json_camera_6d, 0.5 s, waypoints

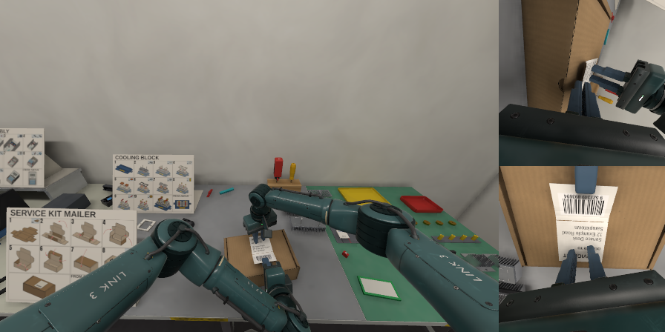R 38 273 629, 1 86 51, -91 21 -36, 20. L 53 318 542, -15 -9 98, -7 -99 -10, 3. Base. Camera 644, 0 -86 -50
{"right": {"position": [0.038, 0.273, 0.629], "rotation": [0.416, 0.457, -0.786, -0.909, 0.214, -0.356], "gripper": 0.020}, "left": {"position": [0.053, 0.318, 0.542], "rotation": [-0.986, 0.080, -0.145, -0.066, -0.993, -0.100], "gripper": 0.003}, "base": [0.000, 0.000, 0.000]}

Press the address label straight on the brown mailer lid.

{"right": {"position": [0.039, 0.277, 0.631], "rotation": [0.416, 0.454, -0.788, -0.909, 0.213, -0.358], "gripper": 0.020}, "left": {"position": [0.037, 0.313, 0.492], "rotation": [-0.986, 0.078, -0.146, -0.067, -0.995, -0.077], "gripper": 0.060}, "base": [0.000, 0.000, 0.000]}
